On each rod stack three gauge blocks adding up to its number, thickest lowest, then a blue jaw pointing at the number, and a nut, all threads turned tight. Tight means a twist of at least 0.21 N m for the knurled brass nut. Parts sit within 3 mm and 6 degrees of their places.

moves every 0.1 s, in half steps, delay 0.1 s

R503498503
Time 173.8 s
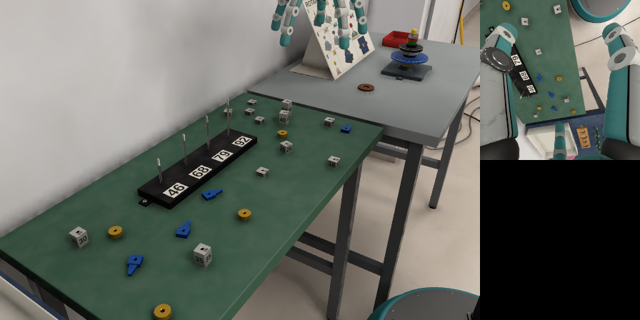C532 R536557462500600500477500403158t500410647i585472647m553573647r447573647l415472647e625445455

R509500514t500504500i496501500m498497500r502497500l504501500
R520502531t500507500i493502500m496494500r504494500l507502500
R532508554t500510500i491503500m494492500r506492500l509503500
R542512576t500510500i490503500m494491500r506491500l510503500
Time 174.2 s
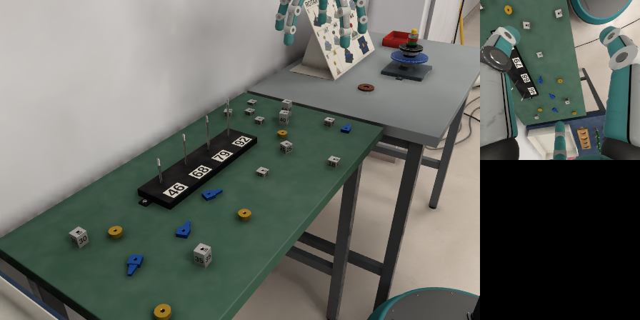C532 R538558467500600500477500403153t500415647i580474647m550568647r450568647l420474647e626445456

R548518587t500509500i490504500m494491500r506491500l510503500
R549520589500502500500t500506500i490504500m494491500r506491500l510504500
R549522589t500505500i490504500m493491500r507491500l510504500
R549524589t500505500i490503500m493491500r507491500l510504500
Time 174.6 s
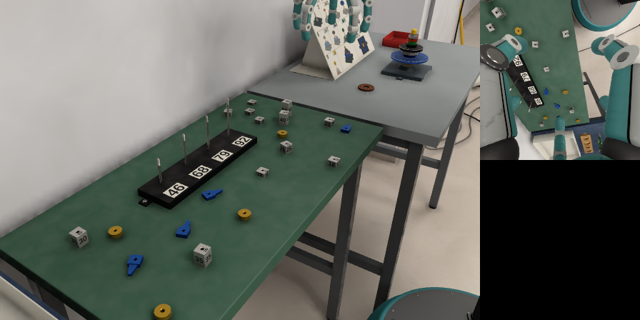C532 R548562485500600499476499403129t500426647i568478647m542558647r458558647l432478647e629444459

R548526587t500507500i489503500m493491500r507491500l510503500
R548528585502502499500t500508500i489503500m493491500r507491500l511503500
R548528585t500508500i489503500m493491500r507491500l511503500
R548530587t500508500i489504500m493491500r507491500l511503500
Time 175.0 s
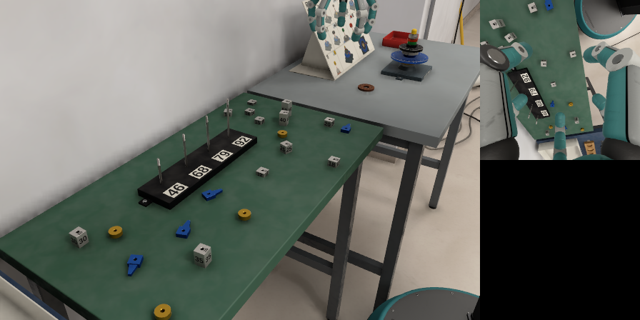C532 R557568504500600499476499403106t500434647i556482647m534547647r466547647l444482647e629445464

R548530587502502499500t500509500i489504500m493490500r507490500l511504500
R546530586t500509500i489504500m493490500r507490500l511504500
R546530586t500509500i489504500m493490500r507490500l511504500
R547532583503502501500t500509500i488504500m493490500r507490500l512504500
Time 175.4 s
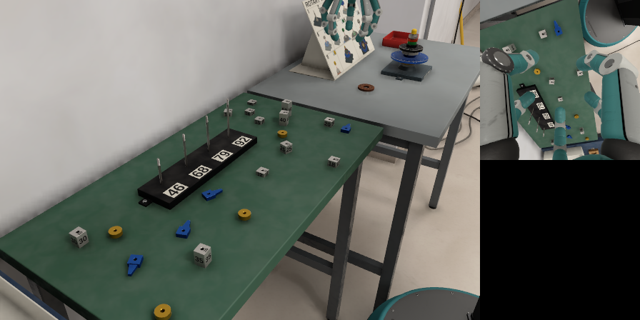C532 R567575523500600499475499403081t500445647i544486647m526536647r474536647l456486647e627446472

R547534583t500510500i488504500m493490500r507490500l512504500
R545536584502502499500t500511500i488504500m493491500r507491500l512504500
R545536584t500512499i494502499m496495499r504495499l506502499
R545534584502502499500t500512499i495501499m497496499r503496499l505502499
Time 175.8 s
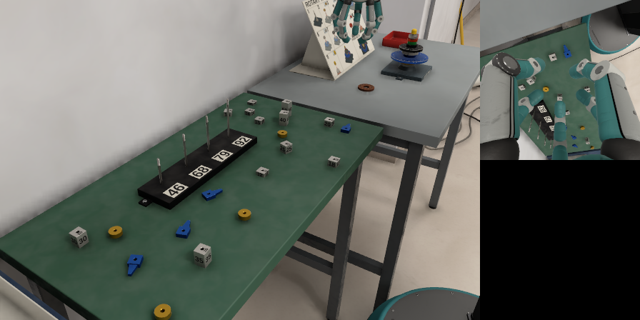C532 R576583541500600499474500404055t500457647i530490647m519526647r481526647l469490647e625450483

R546536581t500512500
R546538579t500502500i496501499m498496499r502496499l504501499
R546538579500502500500t500508497i485505494m491487494r509487494l515505494
R546540579t500501500i500500501m500500501r500500501l501500500
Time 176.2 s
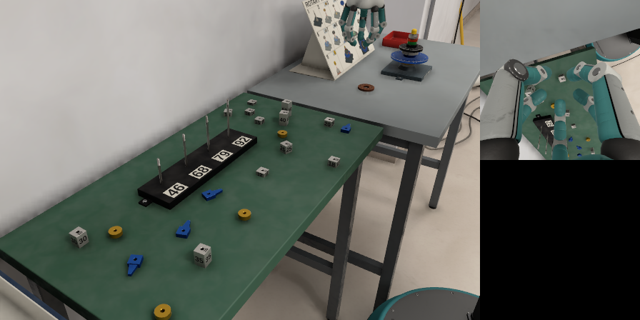C532 R586591559500600499473499404043t500467647i526491646m516522646r484522646l473492646e624457496

R546542579t500502500i500501500m499500500r501500500l501500500
R543544578t500507498i495502498m497496498r503496498l506502498
R536538566t500502501i504499501m503504501r497504501l496498502
R530530549t500501501
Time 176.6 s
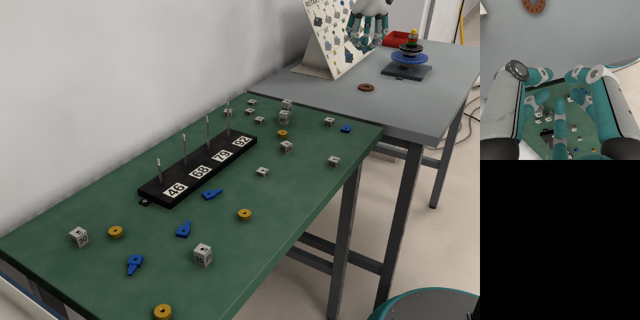C532 R594601577500600499472499404030t500473645i521494644m512517644r488517644l480494644e625466509

R518516527
R508504510l496499501
hold
hold
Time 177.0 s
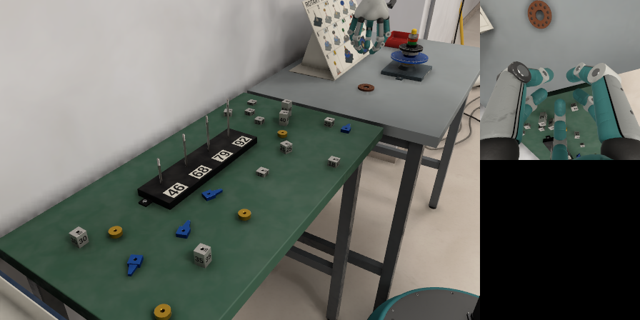C532 R598604583500600499472499404040t500472647i526492646m516523646r484523646l474491647e626471515

hold
hold
hold
R502496495
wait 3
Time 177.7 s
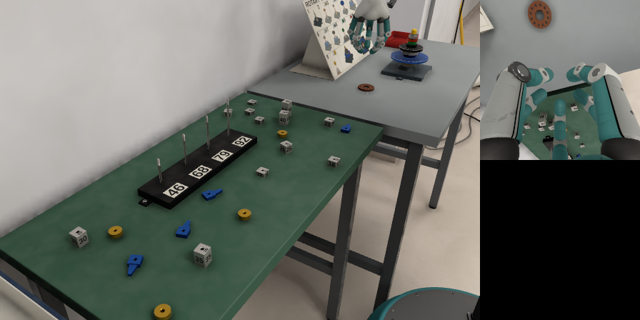C532 R598604582500600500472500404041t500472647i527492646m517523646r483523646l473491647e626471514

B502502500
B509507500
B518513500
B527519500
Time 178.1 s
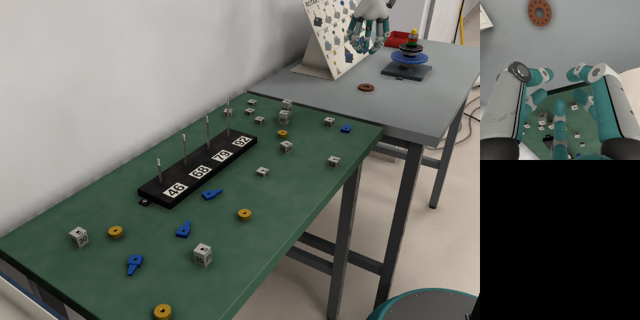C532 R596604581500600499472499404041t500472647i527492646m517523646r483523646l473491647e624471513

B534525500
B540530500
B545533500
B548535500
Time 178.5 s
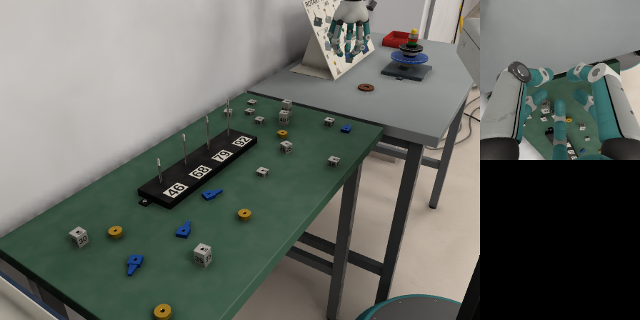C532 R577604573500600500472500404041t500472647i527492646m517523646r483523646l473491647e608471507

B550537500
B549536500
B547534500
B543532500
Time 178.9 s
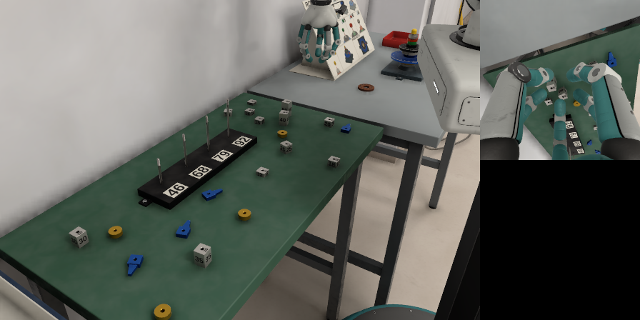C532 R553604563500600500472500404041t500472647i527492646m517523646r483523646l473491647e584471496

B538528500
B531523500
B523517500
B515511500
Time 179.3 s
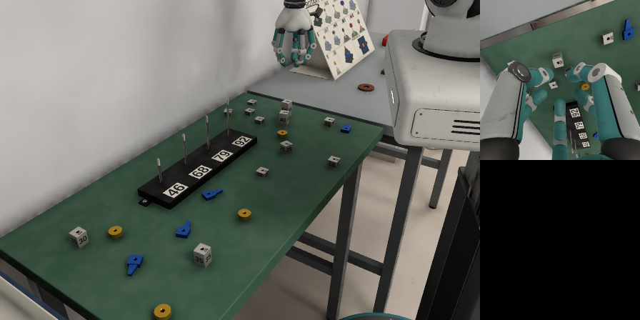C532 R535604556500600500472500404041t500472647i527492646m517523646r483523646l473491647e565471488

hold
R490496484502500499500
hold
hold
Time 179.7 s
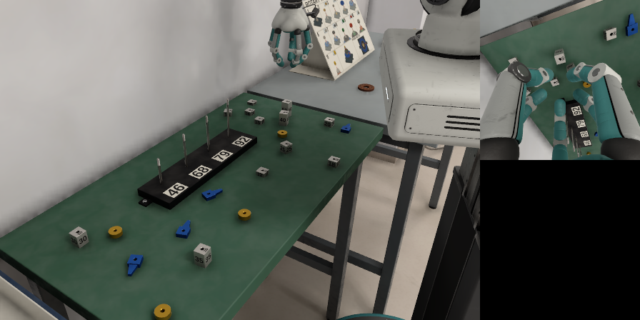C532 R534604555500600500472500404041t500472647i527492646m517523646r483523646l473491647e561470486

hold
hold
hold
hold
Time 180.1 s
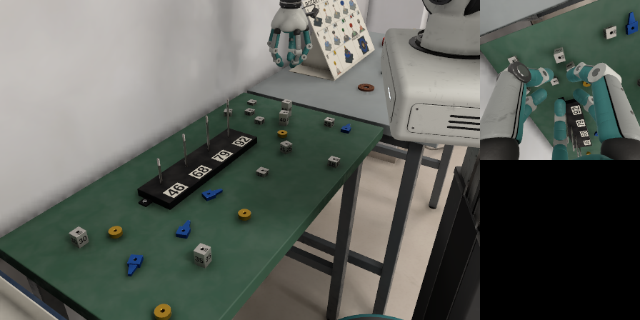C532 R533604555500600500472500404041t500472647i527492646m517523646r483523646l473491647e560469485

hold
hold
R497514499
R499532498
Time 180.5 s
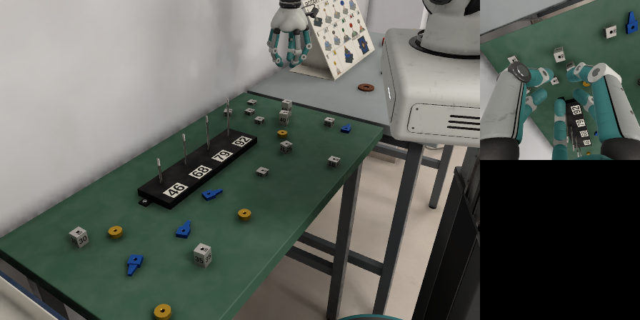C532 R533604554500600500472500404041t500472647i527492646m517523646r483523646l473491647e560469485

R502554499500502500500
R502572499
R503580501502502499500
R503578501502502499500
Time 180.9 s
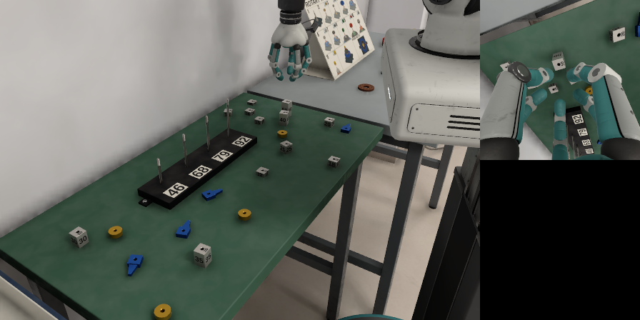C532 R534616555500600500471500404041t500472647i527492646m517523646r483523646l473491647e558475489

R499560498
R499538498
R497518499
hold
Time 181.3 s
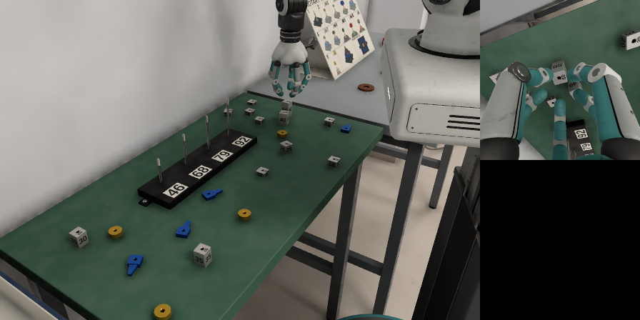C532 R534627555500600500470500405041t500472647i527492646m517523646r483523646l473491647e556483495

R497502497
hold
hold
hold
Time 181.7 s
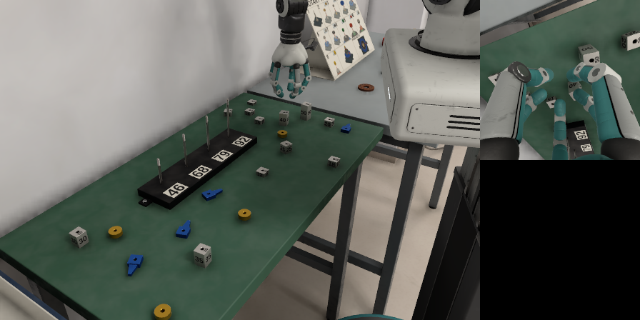C532 R534628555500600500470500405041t500472647i527492646m517523646r483523646l473491647e556484495

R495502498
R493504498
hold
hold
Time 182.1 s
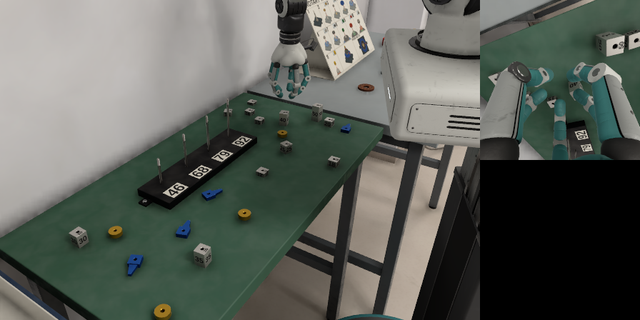C532 R534628555500600500470500405041t500472647i527492646m517523646r483523646l473491647e556484495

R499502498500502500500
R509496495500512500500
R521490488500526500500
R544490482500542500500
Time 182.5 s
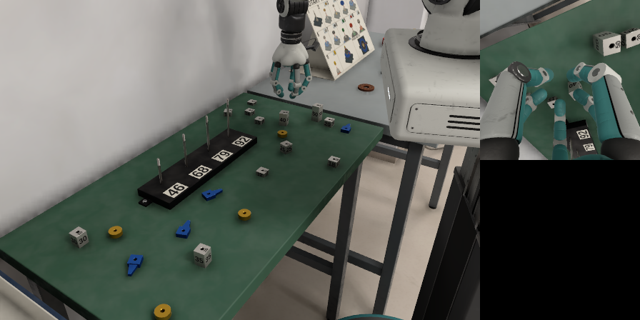C532 R535627555500600500464500407041t500472647i527492646m517523646r483523646l473491647e556483495

R563494475500556500500
R571500472499562498500
R569506473499560498500
R550510480500548500500
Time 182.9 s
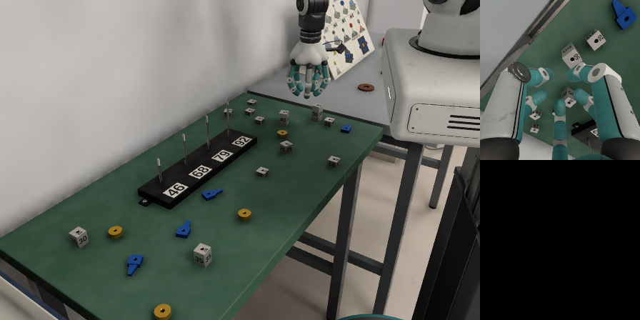C532 R549626550500600500430500429041t500472647i527492646m517523646r483523646l473491647e563478494

R531512487500534500500
R512510493499518498500
hold
R497502497
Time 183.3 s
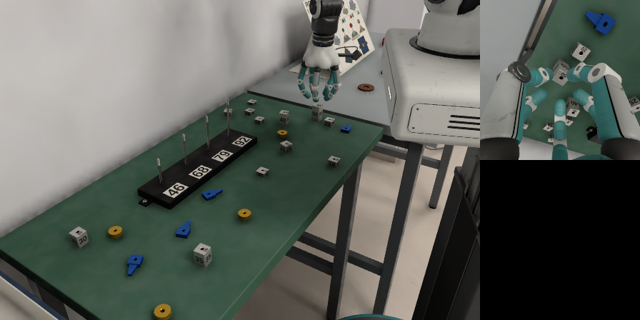C532 R556628548500600500416500446041t500472647i527492646m517523646r483523646l473491647e567477494

hold
R497504497
R497518497
R497534497
R497546497
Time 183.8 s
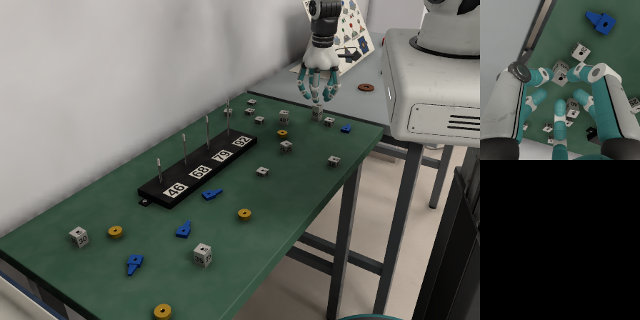C532 R556629548500600500416500446041t500472647i527492646m517523646r483523646l473491647e567478495

R497548499
R497538499
R497524497
R497512497
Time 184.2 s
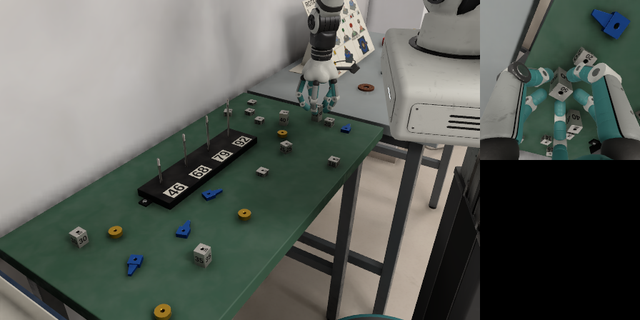C532 R556638548500600499416500445041t500472647i527492646m517523646r483523646l473491647e566485499

hold
R497502499
hold
Rt500502500i499500500m499499500r501499500l501501500
Rt500505500i496501500m498497500r502497500l505502500
Rt500505500
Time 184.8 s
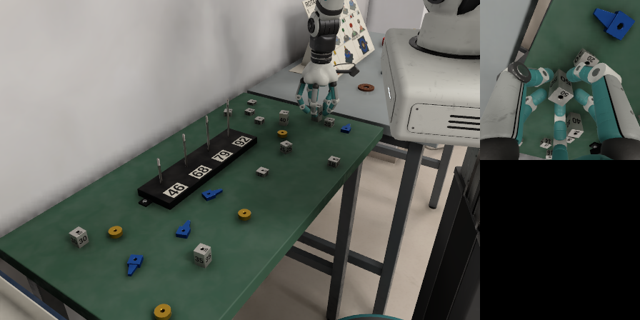C532 R556640548500600500416500445041t500472647i527492646m517523646r483523646l473491647e566486500

Rt500505500i496501500m497496500r503496500l505501500
Rt500505500i496501500m497496500r503496500l505501500
Rt500505500i496501500l505501500
Rt500505500i496501500m497496500r503496500l505502500
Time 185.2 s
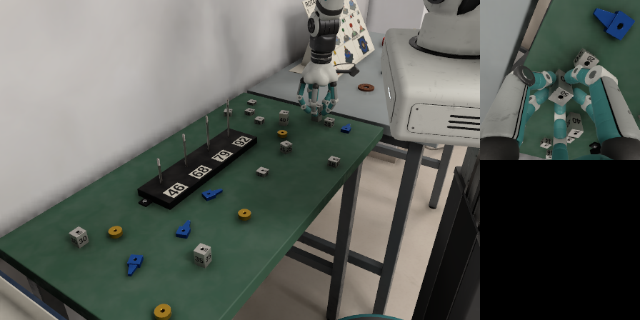C532 R556640548500600500416500445030t500478647i522493646m514519646r486519646l479493647e566486500

Rt500501500i496501500m497496500r503496500l501500500
Ri499500500m497496500r503496500
Rt500504498i496501498m498497498r502497498l506502497
Rt500511495i488504494m494491494r507491494l515504493
Rt500516492i481507489m489485489r512485489l521507488
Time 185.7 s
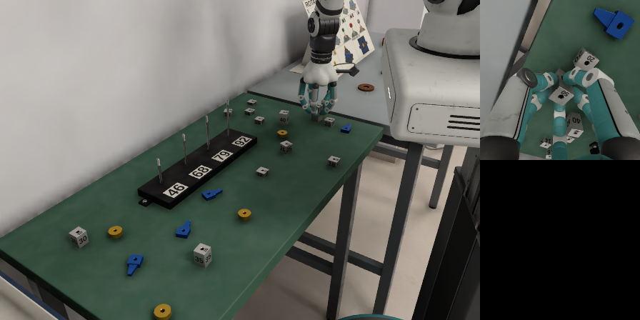C532 R556640548500600500416500445024t500480647i520493647m511516647r488516647l480494647e566486500

R497498499t500516491i479507487m488483487r512485488l521506487
R497480499r512487489l520504488
R492458496r512489490l519501489
R471436485r512490491
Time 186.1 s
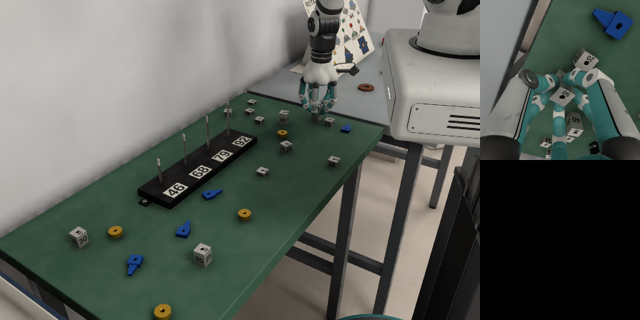C532 R556638548500600500416500445019t500483646i519494646m511516646r489512645l484497645e566485499

R443424472500498500500t500513493i481505489m490484490r511492493l517499492
R419424459t500514492i479506487m489483488r513491491l519500490
R404434452499496498500l519499490
R397442450
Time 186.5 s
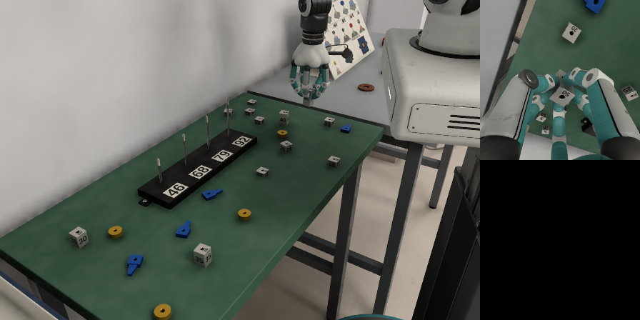C532 R545623542500600500417500445019t500483646i519494646m511515646r489512645l484497646e562473489

R394446449500496500500r514491491
R392450449
R392454448498496501500r514492491l519498489
R390456448498494501500
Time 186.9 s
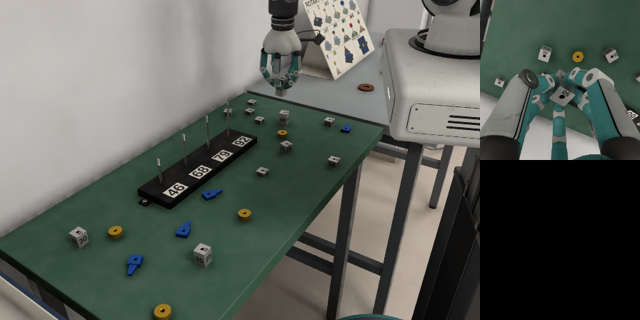C532 R524611531501600501418501443019t500483646i519494646m511515646r489512645l484497646e553466477

R389460446
R391468446500498500500t500515491i479506487m489482487r514493492l519497490
R399478449500498500500
R423496464
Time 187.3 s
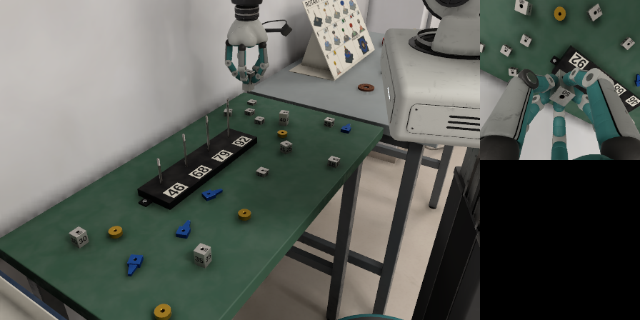C532 R501602519501600501420501440019t500483646i519494646m511515646r489512645l484497645e545463468

R451512477m488482487l519496490
R479514488
Rr515494492l518495490
hold
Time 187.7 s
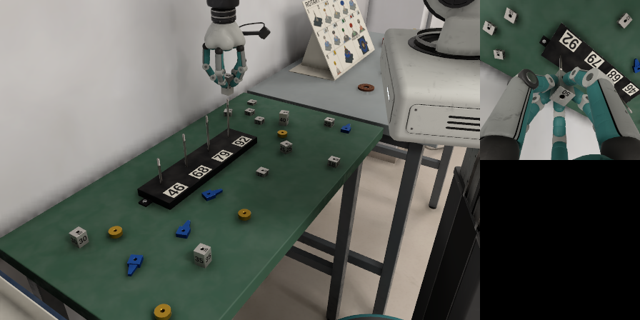C532 R489602514501600500420501440019t500483646i519494646m511515646r489512645l484496645e539466465

hold
R496508499i478506486r515495493l518494491
R496516499
R496520499
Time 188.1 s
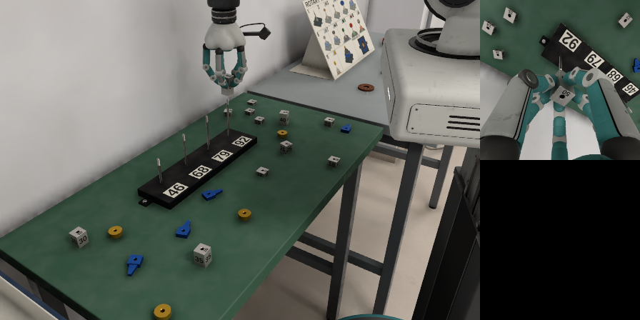C532 R489603514500600500420500440019t500483646i519494646m511515646r490513645l484496645e539466465

R497516499
R497514499
R497512499
Rm487482487r515496493l518493492
